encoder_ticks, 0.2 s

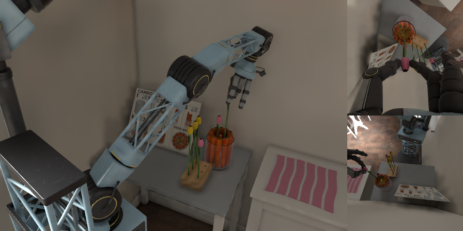R joints 16 43 21 50 0 102 140, 820 -22 1170, -22 24 -95, -74 -67 0, 18, tips 0 -21 176, 30 99 175, 0 20 178, -30 95 175. Torso joints 415. Base. Camera -316 -678 1806, 64 57 -51, 68 -74 2
2225,2532,2291,2618,2049,3205,3642,18,0,-21,176,30,99,175,0,20,178,-30,95,175,415,0,0,2048

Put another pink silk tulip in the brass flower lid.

2227,2533,2288,2644,2050,3179,3637,3,0,-14,173,30,99,175,0,8,174,-30,95,175,415,0,0,2048
